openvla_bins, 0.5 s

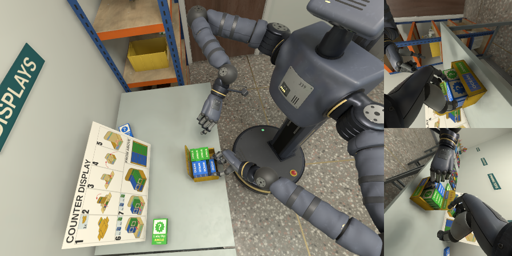R 49 -15 767, -46 47 75, -7 82 -56, 44, tips 15 7 124, 15 87 125, 6 44 74, -10 40 66, -21 39 59. L 92 154 753, -75 40 53, 11 86 -49, 35, tips 15 -12 124, 15 -79 125, 6 -45 63, -10 -43 56, -22 -41 51. Base. Camera 829, -11 -49 -87

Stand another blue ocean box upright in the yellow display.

128 128 128 128 128 128 115 128 128 128 128 128 128 128 128 128 128 128 128 128 128 128 128 128 128 128 128 128 114 127 140 129 127 115 129 128 128 130 128 129 130 128 128 129 128 128 128
